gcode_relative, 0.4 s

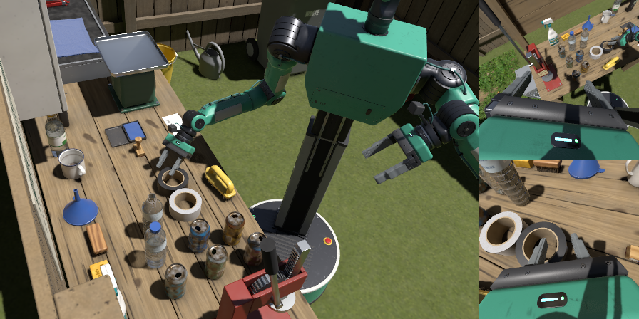R 332 -551 63, 73 -22 -65, -29 -96 0, 50. L 527 70 563, 36 -65 -67, -93 -22 -29, 110. Camera 1306 -132 1259, -68 -11 -72, -29 95 14

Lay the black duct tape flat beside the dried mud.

T1 G91 G1 X8.1 Y-2.6 Z-18.8 A0.0 B0.0 C0.0 S10.4
T2 G91 G1 X-0.4 Y-0.1 Z0.2
